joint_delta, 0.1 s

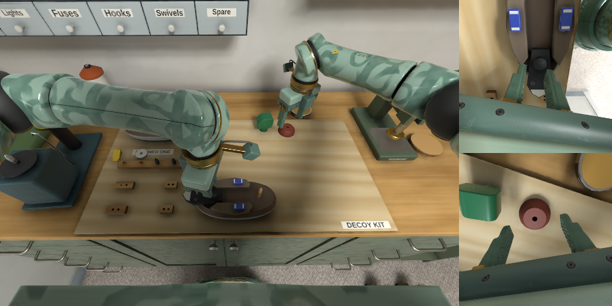R joints 87 25 -91 63 -125 98 -23, 591 -198 66, 1 0 -100, 51 -86 1, 71. L joints 89 23 -93 122 116 -107 31, 331 45 108, 0 -1 -100, -97 24 0, 28. Torso joints 363. Base. Head 0 54. Camera 130 0 510, 59 0 -81, 0 -100 0

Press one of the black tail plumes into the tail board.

R500499500499500500500500 L505555510481512497460498 B500500500 E501500
